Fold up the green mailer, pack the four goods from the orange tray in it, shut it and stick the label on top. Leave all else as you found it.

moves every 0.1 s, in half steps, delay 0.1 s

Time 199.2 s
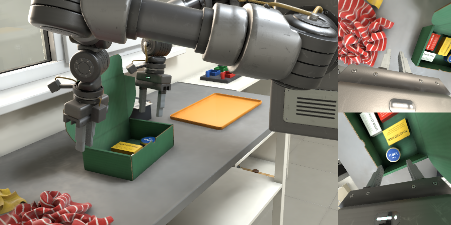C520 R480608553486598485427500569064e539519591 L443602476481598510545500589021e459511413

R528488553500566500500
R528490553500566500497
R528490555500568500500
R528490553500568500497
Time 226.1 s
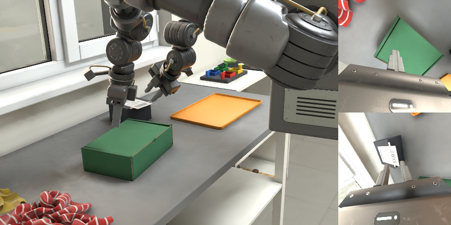C520 R478607594448571548552571452031e547524600 L457602511481598508513495599000e472500455

R500500500 L463486485496558510500e483500463
L472488487496544508500e487500469
L486494491498522504500
hold
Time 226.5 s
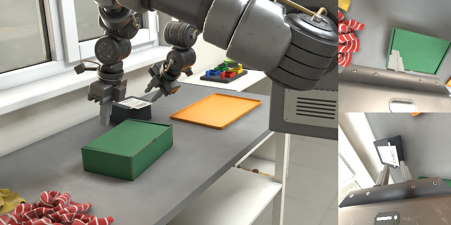C520 R477607594448571548552571452031e547524600 L450599508479597511547500588000e469499447

hold
hold
hold
R492514508515500515500 L500500500
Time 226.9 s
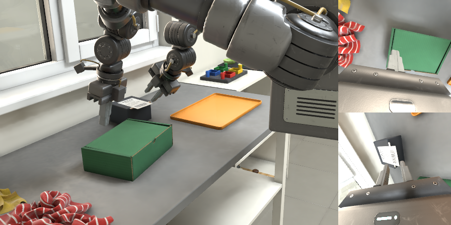C520 R478607594448571548552571452031e547524600 L450599508479597512548500588000e469499447

R485528515529502531500
R481536517537502539500
R481530517535500537500
R481526515525498527500e477540473
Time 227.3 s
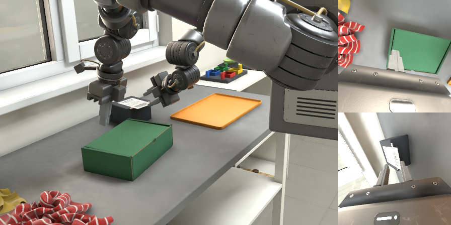C520 R474612597436548560536588467031e543533597 L450599508479597512548500588000e469499447

R481518517513500517500e481512477
R479514519508500508500e485498483
R479512519504500504470e494498494
R487508514e500498500
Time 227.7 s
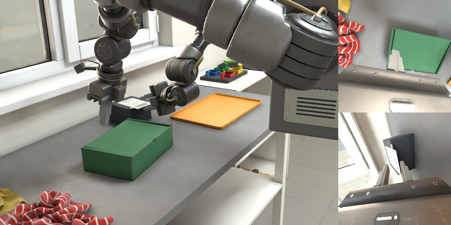C520 R470616601432535564526594477031e539538593 L450599508479597512548500588000e469499447

R496502506
hold
R500498498
hold
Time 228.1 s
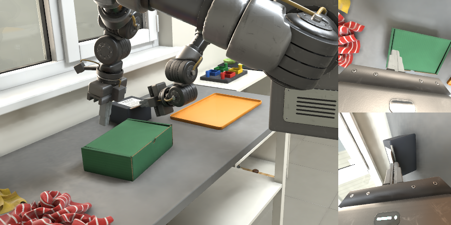C520 R469616602432534564525594477000e539538593 L450599508479597512548500588000e469499447

hold
hold
R506494492
R510484488
R512474488
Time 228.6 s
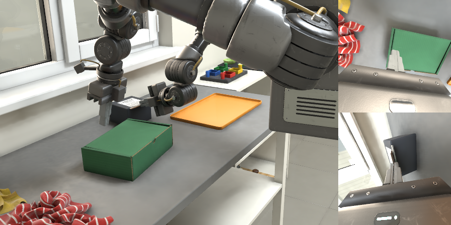C520 R469616602432534564525594477000e539538593 L450599508479597512548500588000e469499447

R510470490
R512466488
R513464486
R511460484
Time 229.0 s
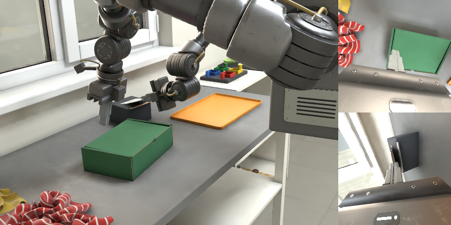C520 R472610599432535564525594476000e543540597 L450599508479597512548500588000e469499447

R509462480e533574519
R507470470500496500500e553608518
R507480464502496502500e556630510
R506488452504494504500e546626490
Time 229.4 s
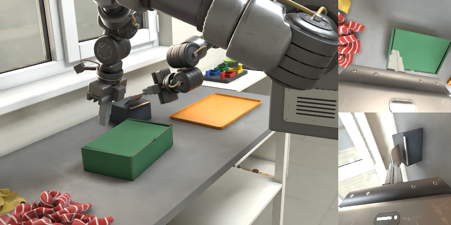C520 R473603594431535563526594476000e551554601 L450599508479597512548500588000e469499447

R503494426504490504500e529602475
R498498398504488504500e511574468
R496500386504486504500e493546466
R498502384502486504500e479534461
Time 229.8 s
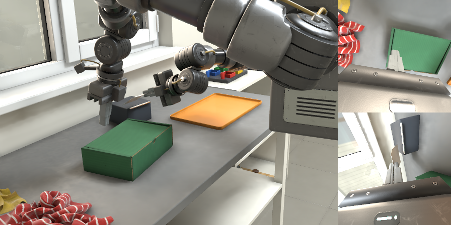C520 R474601581427533560526594480000e558576597 L450599508479597511548500588000e469499447

R498502384502484504500e472534451
R498502386502484504500
R498502386502484504500
R498502388502486504500
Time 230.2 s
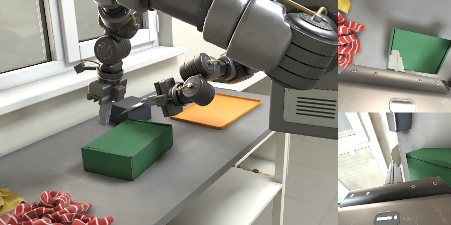C520 R474602557420530552525595484000e553583588 L450599508479597512548500588000e469499447

R498502394502486504500
R497502408502488504500
R499502428502490502500
R500502452
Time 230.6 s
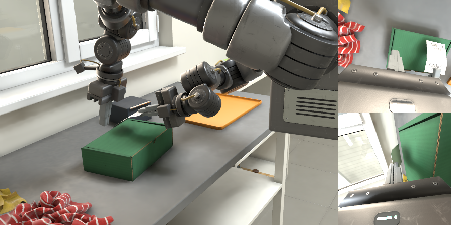C520 R473602535415527545524596488000e546587575 L450599508479597512548500588000e469499447

R499500478
R500500494500498500500
hold
hold
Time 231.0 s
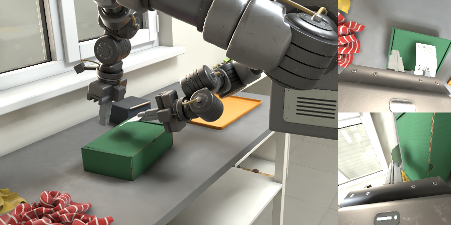C520 R473602529413526542524596489000e544588571 L450599508479597512548500588000e469499447

R496514502 L503508526502500502500
R494530502 L508516556502498504500
R496534502 L511524582504496506500
R500528504 L512526597504496508500
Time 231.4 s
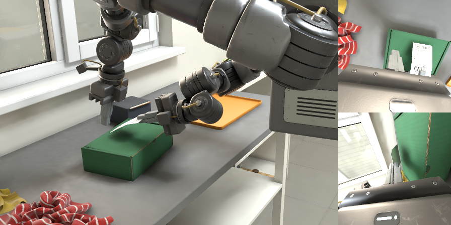C520 R473605529413526542524596489000e543587571 L451601513477597512547500588000e470501452

R506524500 L514528599504496510500
R508522496 L515528591504496510500
R506520496 L514534567504498506500
R504518496 L512542540504498504500e515550537
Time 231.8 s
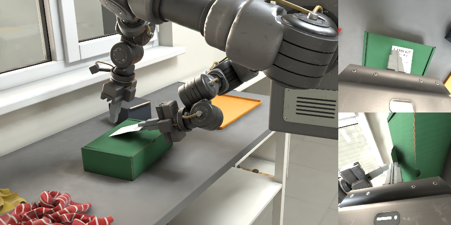C520 R473611529413526542524596489000e541586571 L453606533471595514544501590000e478510469

R502518496 L509542516e501544516
R502518496 L508536502
R502510498 L504526498
L504518498
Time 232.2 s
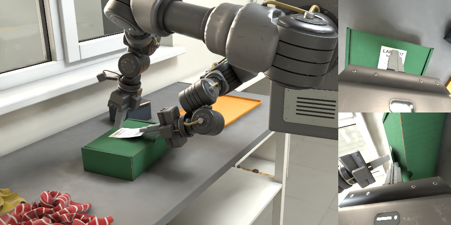C520 R474615529413526542524596489000e541586570 L456615538470594515544500590000e479518474

L502514500
L500514500e496518500
L500512500
hold
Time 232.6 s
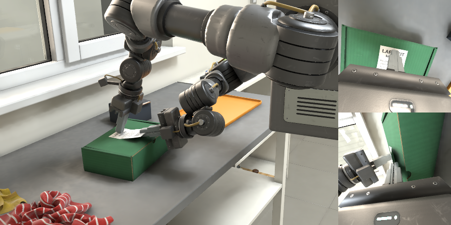C520 R474615529413526542524596489000e541586570 L456617538469594515544500590000e479521474

hold
R502498500500500500514
R500494500
R502494500
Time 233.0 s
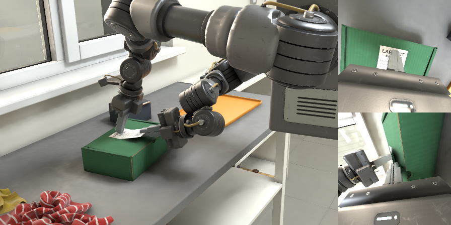C520 R474615529413526542524596489000e541585570 L456617538469594515544500590000e479521474

R504496500500498500500
R516496499500488500500
R528492499500476500500e494454544
R536490501500466500500e482422553
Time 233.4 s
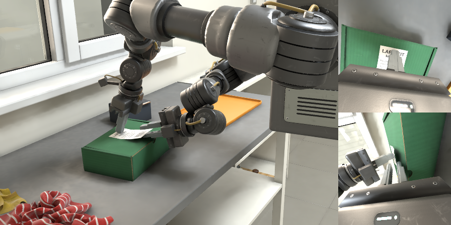C520 R475613528412526539524597490014e541585571 L456617538469594515544500590000e479521474

R538488505500464498516e476406549
R537484523498474492500e496420554
R534478545497484484500e521436569
R536470567495492476500e551442590 L500500500
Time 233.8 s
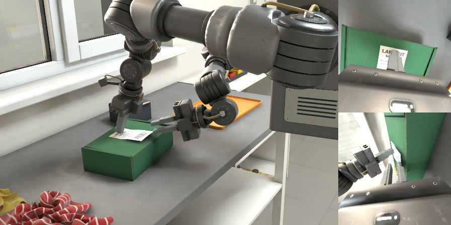C520 R483611530406527519527596495020e539569582 L456617538469594515544500590000e479521474

R533466575495494474500e563438594 L500490500
R522476551497496482500e536430561 L500488500
R509490516e495426518
Re472426491
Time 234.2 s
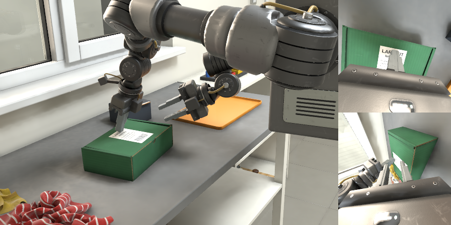C520 R490605543410542513542591494030e548556598 L456616538469594515544500590000e478520474

Re467426483
Re469428477
Re469428471
Re465428467
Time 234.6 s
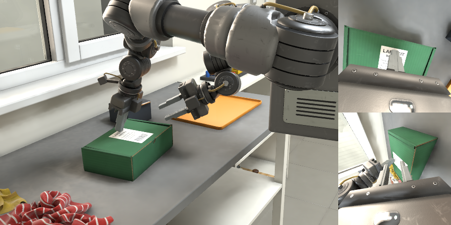C520 R490605542410543513542591494030e542541595 L456616537470594515544500590000e479520474

Re465430461
Re464432453
R500500500e464436447
R502498508500500496540e476438453 L500498500
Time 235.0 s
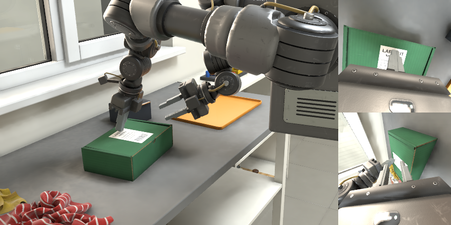C520 R490605542410542513542591494030e535526587 L456616538470594515544500590000e479520474

R505492524500502492540e501442484 L502494498
R509486538498504490540e525452521 L504492498
R510484542496504490540e538462543 L506490498
R512484542496504488540e526452513 L506490498
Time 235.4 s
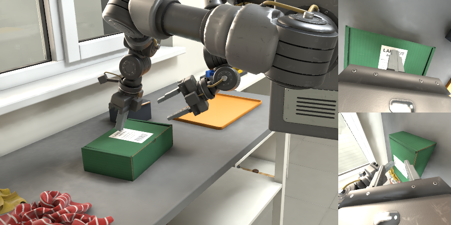C520 R491603547412546514546589493060e534515583 L456615537470594515544500590000e478519473

R512478558497508486536e539454529 L520490491
R509468580497514480500e581466575 L539494479
R510466594495516478500e606480596 L543502478
R512466595495514480500e605486582 L534506487
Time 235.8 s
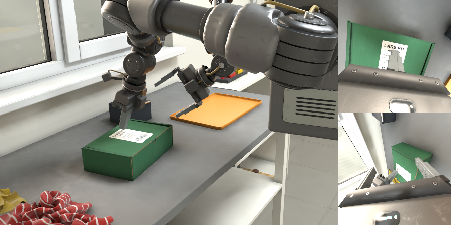C520 R493598558419556517555583488110e544507593 L460613535470594515544500590000e478517472

R511474578497512484500e584494559 L520512495
R506480556499510486500e560502542 L506518496
R501488532 L498524496
R500494512500502496500 L498522498
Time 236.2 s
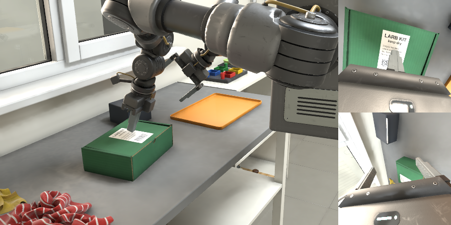C520 R495593575428566522563575480110e563505607 L466615534469594515544500590000e477518472

L500506500
L502490500
L502480498
L506474496
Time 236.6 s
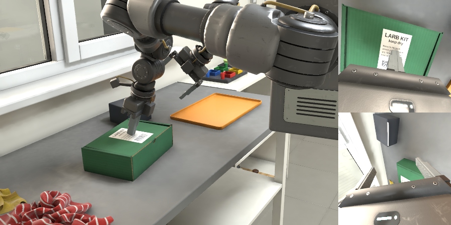C520 R495592577430567523564574480110e565505608 L466617533470594515544500590000e477519472

L522480489
L541490480
L541500478
R500500500 L531506485
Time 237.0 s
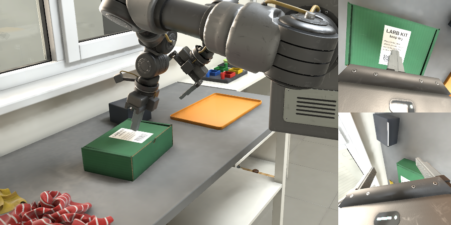C520 R495592577430567523564574480110e565505608 L470613531470594515544500590000e477515471

L516514493
L506518498
L502522498
L500520500
